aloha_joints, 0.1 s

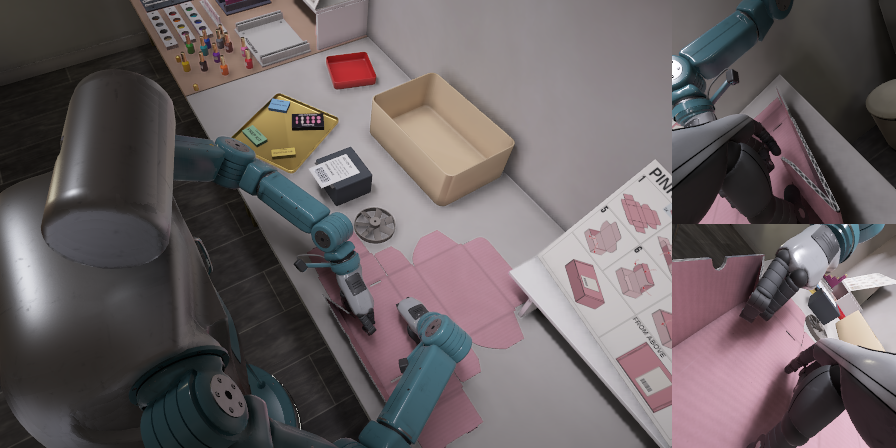R joints 37 26 -36 83 66 -67 -62, 500 -139 14, 13 0 -99, 13 99 2, 68, tips 16 -12 122, 16 99 126, 6 43 74. L joints 54 18 -78 89 67 -44 -26, 401 -72 28, 1 -14 -99, -8 99 -14, 28, tips 16 -17 106, 16 -77 108, 6 -44 74. Torso joints 303. Base. Camera 135 -437 1030, 28 51 -81, 88 -48 1
[0.941, 0.316, -1.362, 1.558, 1.170, -0.768, -0.448, 0.30, 0.016, -0.017, 0.106, 0.016, -0.077, 0.108, 0.006, -0.044, 0.074, 0.638, 0.460, -0.625, 1.444, 1.146, -1.174, -1.087, 0.71, 0.016, -0.012, 0.122, 0.016, 0.099, 0.126, 0.006, 0.043, 0.074, 0.303, 0.000, 0.000, 0.000]

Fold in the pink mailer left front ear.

[0.937, 0.328, -1.364, 1.577, 1.179, -0.773, -0.462, 0.29, 0.016, -0.017, 0.106, 0.016, -0.077, 0.107, 0.006, -0.044, 0.075, 0.631, 0.448, -0.638, 1.403, 1.131, -1.159, -1.105, 0.55, 0.019, -0.008, 0.122, 0.017, 0.089, 0.127, 0.006, 0.044, 0.075, 0.302, 0.000, 0.000, 0.000]
